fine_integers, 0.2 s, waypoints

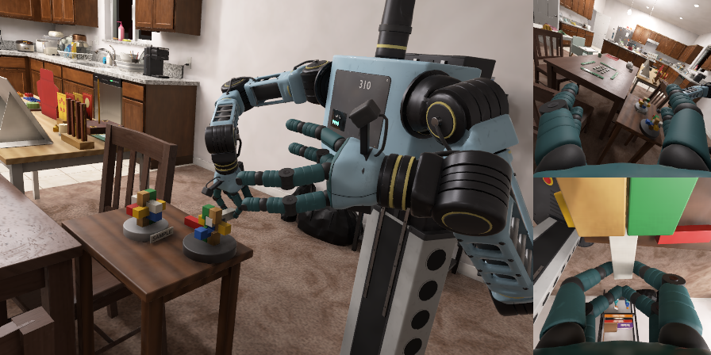R 281 -234 847, -31 -22 -92, 53 -84 2, 17, tips 18 -16 130, 19 17 131, -19 5 126, -19 -5 127. L 406 268 1125, 65 -76 -7, -69 -63 36, 112, tips 19 66 131, 19 -66 131, -19 -66 131, -19 66 131. Base. Camera 602 697 1251, -38 -88 -30, -92 36 11
28060,-23400,84663,28460,8187,-5544,1658,1826,-1560,13015,1857,1719,13097,-1857,476,12636,-1857,-537,12654,40635,26789,112525,18007,-4570,14130,11170,1857,6612,13103,1857,-6616,13100,-1857,-6616,13100,-1857,6615,13100,0,0,0

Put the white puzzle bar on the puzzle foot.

29127,-22768,84723,28552,8223,-5447,241,1826,540,12115,1757,-1981,10697,-1857,-1432,11426,-1857,1562,11258,40642,26778,112525,17999,-4578,14140,11170,1857,6612,13103,1857,-6616,13100,-1857,-6616,13100,-1857,6616,13100,9,-18,5
